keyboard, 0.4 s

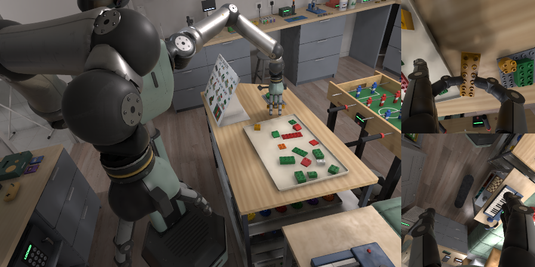R -120 347 215, 0 100 0, 72 0 69, 126, tips 0 -75 145, 23 74 147, 0 74 147, -23 74 147. L 290 772 1177, -2 100 -6, 25 7 96, 17, tips 0 19 129, 23 -85 142, 0 -15 131, -23 -83 144. Base. Camera 1631, -11 60 79, 99 17 0

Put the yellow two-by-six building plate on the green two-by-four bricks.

L> d9 r1 w60 e25 x15
